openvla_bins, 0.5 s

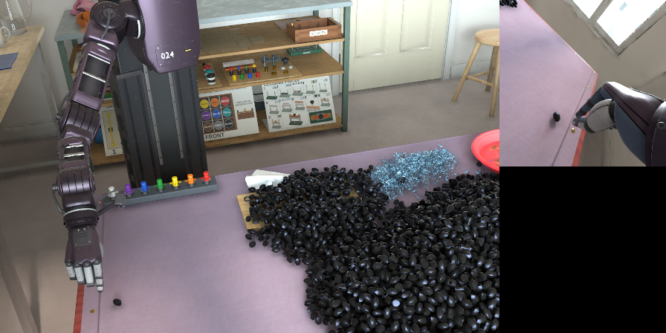R -287 227 1021, 10 93 34, 22 31 -92, 0, tips 13 31 105, 14 44 106, 5 37 62, -8 34 55, -17 33 50. Base. Camera 733, -7 -87 -49

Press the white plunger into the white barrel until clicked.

133 149 138 127 132 129 0 128 128 128 128 128 128 128 128 128 128 128 128 128 128 128 128 128 128
